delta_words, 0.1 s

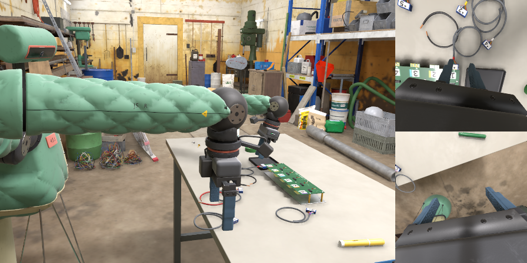R 53 322 616, 0 100 0, 16 0 -99, 110. L 267 422 1293, -29 96 -3, -10 1 99, 35. Camera 507, 0 25 97, 100 -2 0

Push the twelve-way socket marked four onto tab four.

R left 1 up 1 tipaway 0 L left 25 up 4 away 20 cw 8 tipright 11
